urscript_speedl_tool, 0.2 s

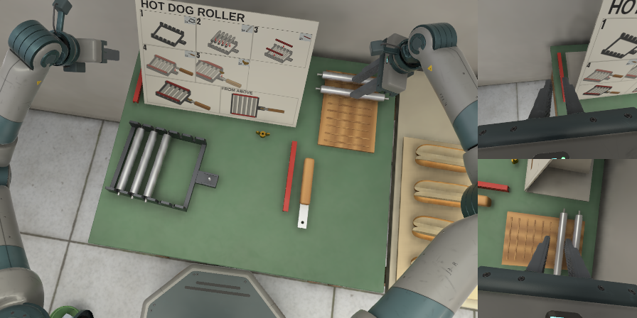R 299 973 495, -32 94 10, 19 -4 98, 33. L -322 897 543, 22 87 45, 97 -17 -15, 23. Base. Camera 1911, -1 96 30, 100 1 0

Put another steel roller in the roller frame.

speedl(in_tool([-0.004, 0.007, 0.003, 0.00, 0.00, 0.00]), a=5) # right
rq_move(190) # right
speedl(in_tool([0.001, -0.001, 0.002, 0.00, 0.00, 0.00]), a=5) # left
rq_move(209) # left
set_base([0.000, 0.000, 0.00])
